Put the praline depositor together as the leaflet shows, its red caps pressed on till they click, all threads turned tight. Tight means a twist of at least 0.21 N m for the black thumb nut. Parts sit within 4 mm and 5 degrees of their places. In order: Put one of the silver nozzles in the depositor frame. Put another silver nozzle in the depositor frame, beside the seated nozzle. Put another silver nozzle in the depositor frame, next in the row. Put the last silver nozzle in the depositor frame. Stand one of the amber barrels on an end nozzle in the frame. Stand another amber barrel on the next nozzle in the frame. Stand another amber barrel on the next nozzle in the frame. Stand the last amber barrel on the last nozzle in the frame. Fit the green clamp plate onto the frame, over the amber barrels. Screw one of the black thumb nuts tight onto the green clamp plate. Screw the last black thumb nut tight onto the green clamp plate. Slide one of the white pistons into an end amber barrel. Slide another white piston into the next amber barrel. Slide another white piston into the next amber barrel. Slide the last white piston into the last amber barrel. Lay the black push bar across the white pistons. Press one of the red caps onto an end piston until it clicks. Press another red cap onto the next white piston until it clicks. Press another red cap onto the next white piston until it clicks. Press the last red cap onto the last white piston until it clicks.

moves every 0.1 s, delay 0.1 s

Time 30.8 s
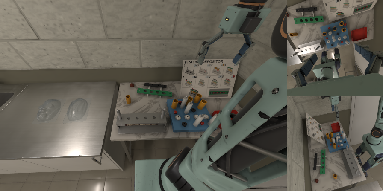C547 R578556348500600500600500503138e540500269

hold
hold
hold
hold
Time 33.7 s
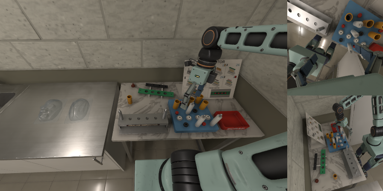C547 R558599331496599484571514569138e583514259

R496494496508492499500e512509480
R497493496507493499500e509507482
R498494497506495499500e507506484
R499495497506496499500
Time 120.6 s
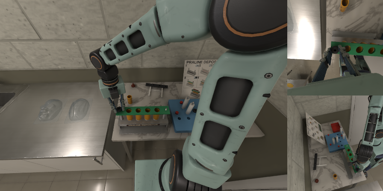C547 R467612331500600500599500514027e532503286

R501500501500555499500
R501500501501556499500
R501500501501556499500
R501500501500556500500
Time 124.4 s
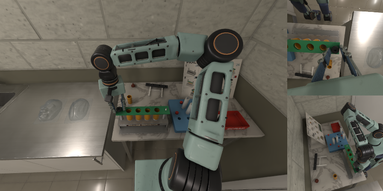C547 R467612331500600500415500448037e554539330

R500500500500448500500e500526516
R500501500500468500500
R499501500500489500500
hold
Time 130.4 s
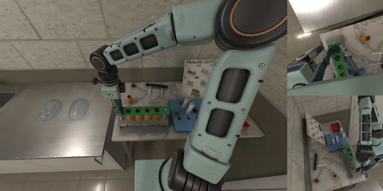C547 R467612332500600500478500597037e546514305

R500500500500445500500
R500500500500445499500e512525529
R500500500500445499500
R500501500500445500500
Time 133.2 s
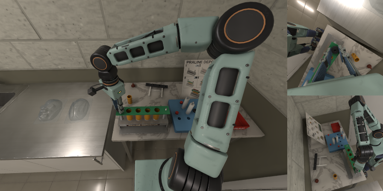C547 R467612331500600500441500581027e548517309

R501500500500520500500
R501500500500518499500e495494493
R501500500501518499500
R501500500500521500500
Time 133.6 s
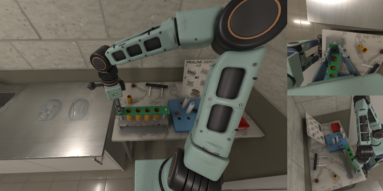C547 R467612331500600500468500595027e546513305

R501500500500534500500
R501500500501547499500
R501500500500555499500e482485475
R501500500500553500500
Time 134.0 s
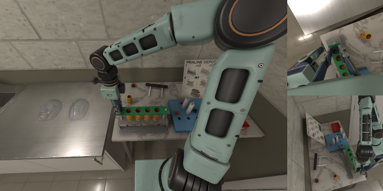C547 R467612331500600500526500597027e540508296

R501500500501539499500
R501500500501527499500
R501500500500520500500
R501500500500518500500
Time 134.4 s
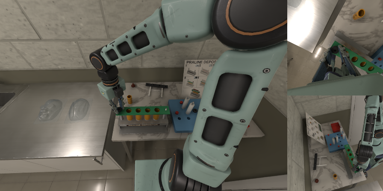C547 R467612331500600500573500569027e535505290

R501500500500518499500
R501500500500521499500e496499496
R501500500501534500500
R501500500501547500500
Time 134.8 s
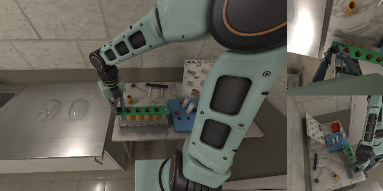C547 R467612331500600500591500542027e533504287

R501500500500555499500
R501500500500557500500
R501500500500556500500e494498494
R501500500500556499500
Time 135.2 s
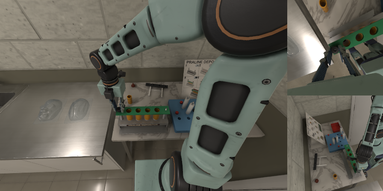C547 R467612331500600500593500463027e529502283

R501500500500556499500
R501500500501552499500
R501500500500531499500
R501500500500511500500
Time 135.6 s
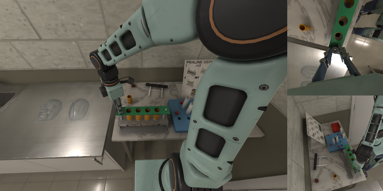C547 R467612331500600500540500409027e527502281

R501500500500502500500
hold
hold
R501500500500498500510
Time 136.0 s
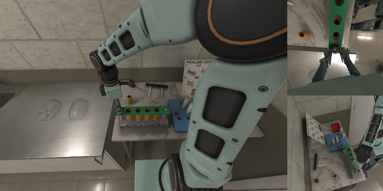C547 R467612331500600500536500407027e527502281

R501500500500494500500
R500500500500475500500
R499500500500456499500
R500500500500447499500e507502509
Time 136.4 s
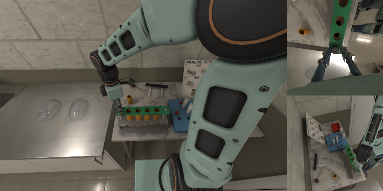C547 R467612331500600500559500419037e527502281

R500500500499446500500
R501500501499444500500
R499500500500444500500
R499500499500444500500e510503510
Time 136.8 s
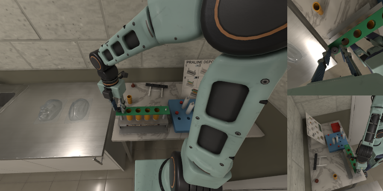C547 R467612332500600500599500488037e530503285

R500500500500444500500
R501500501499444500500
R500500500499444500500
R500500500500444500500e516510521
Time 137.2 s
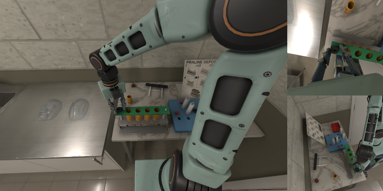C547 R467612331500600500574500567037e536505291

R500501500500445500500
R500501500500444500500
R500500500500445499500e518517528
R500500500500445499500
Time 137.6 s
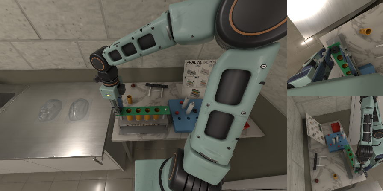C547 R467612331500600501498499600037e544511302

R500500501499445500500
R500500500499444500500
R500500499500445500500
R500501499500445499500e511526527
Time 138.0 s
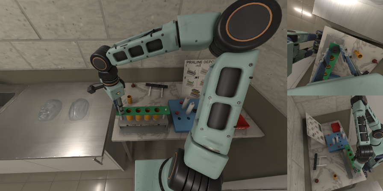C547 R467612331500600500424500566037e551521314

R500501500500444499500
R499500501500444500500
R499500500500446500500
R500500499500445500500e504528522
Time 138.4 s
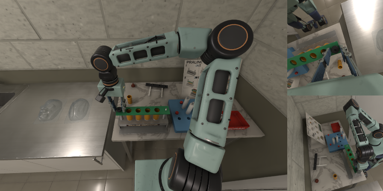C547 R467612331500600501401500487037e554533325

R500500499500444499500
R500500500500444499500
R500501500500448499500e499527517
R500501500499468500500
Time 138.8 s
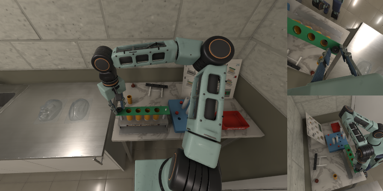C547 R467612331500600501443501418037e555545333

R500500500499488500500
hold
hold
R500501500500502500485
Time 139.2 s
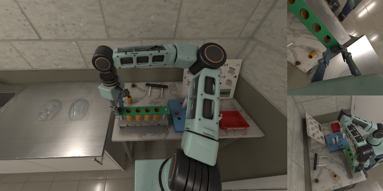C547 R467612331500600500460500408037e554546334

R500500500500506500500
R500500500500524500500
R501500500501543500500
R501500500501553500500e500474483
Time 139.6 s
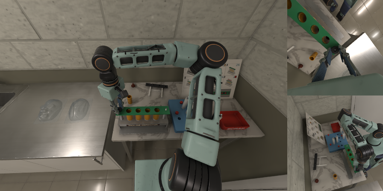C547 R467613331500600500439500421027e555541331

R501500500500556500493
R501500500500556500500
R501500500500556500500
R501500500500557500500e493473477
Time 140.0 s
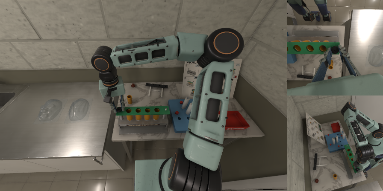C547 R467613331500600500400500492027e553529322

R501500500500554500500
R501500500500540500500
R501500500501527499500
R501500500501519499500
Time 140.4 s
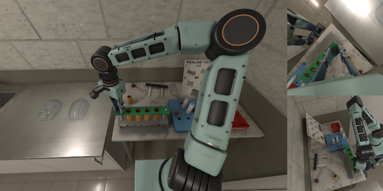C547 R467613331500600500418500558027e550521314

R501500500500518500500
R501500501500518500500e497494493
R501500500500521500500
R501500500500534500500
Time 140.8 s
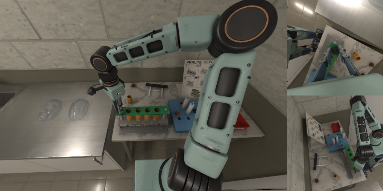C547 R467613331500600500438500578027e548517310

R501500500500548499500
R501500500500555499500e483481473
R501500500500556499500
R501500500501556499500
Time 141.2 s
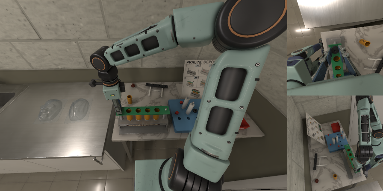C547 R467612331500600500505500600027e541509299

R501500500501556499500e482487476
R501500500501556500500
R501500500501555500500
R501500500500555499500
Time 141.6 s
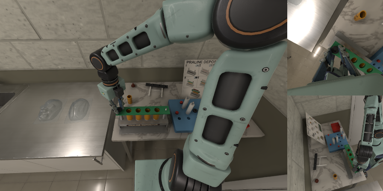C547 R467612331500600500579500562027e534504289

R501500500500555499500
R501500500500556499500e491496490
R501500500501553499500
R501500500501540499500
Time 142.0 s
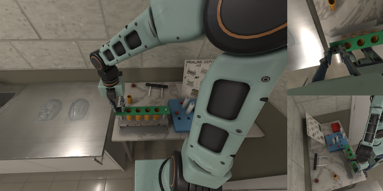C547 R467613331500600500599500484027e529503284

R501500500500526499500
R501500500500520500500
R501500500500518500500
R501500500500518500500
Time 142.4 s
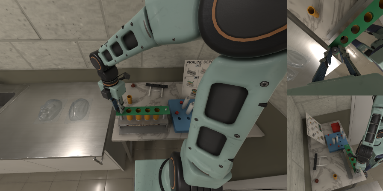C547 R467613331500600500584500445027e528502282

R501500500500521500500
R501500500500534500500
R501500500500544500500
R501500500500531500500
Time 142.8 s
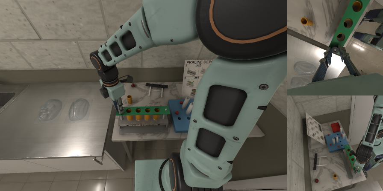C547 R467613331500600500553500415027e527502281

R501500500500510500500
hold
R501500500500500499500
hold
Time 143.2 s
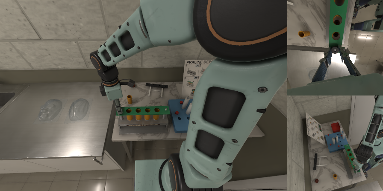C547 R467613331500600500536500407027e526502281

hold
R501500500500498500510
R501500500500494500500
R500500500500476500500e504501505
